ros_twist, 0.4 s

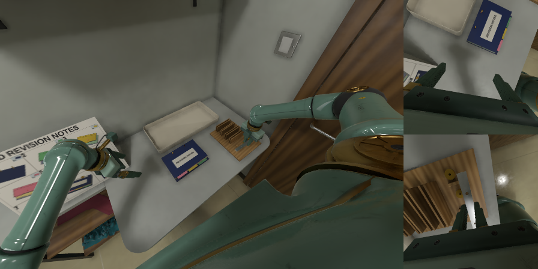R 368 -492 75, 0 0 -100, -100 -7 0, 17. L 478 80 186, 15 -41 -90, -95 -30 -2, 110. Base. Head -31 50. Camera 110 -40 681, 55 -33 -77, -51 -86 0

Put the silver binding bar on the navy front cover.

right_twist: {linear: {x: 0.078, y: 0.175, z: 0.034}, angular: {x: -0.01, y: 0.00, z: 0.03}}
right_gripper: {position: 0.000}
left_twist: {linear: {x: 0.000, y: 0.000, z: 0.000}, angular: {x: 0.00, y: 0.00, z: 0.00}}
left_gripper: {position: 0.110}
cmd_vel: {linear: {x: 0.000, y: 0.000}, angular: {z: 0.000}}
head: {pan: 0.00, tilt: 0.00}
